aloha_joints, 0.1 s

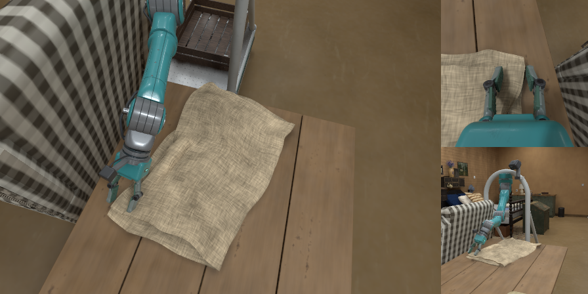R joints -15 49 47 -23 -55 -153, 1204 157 841, 71 -15 -69, -14 -99 7, 45. Camera 1294 416 1463, -44 -9 -89, -27 96 4
[-0.254, 0.863, 0.815, -0.403, -0.962, -2.674, 0.47]

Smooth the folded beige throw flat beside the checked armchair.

[-0.254, 0.863, 0.810, -0.406, -0.961, -2.673, 0.47]
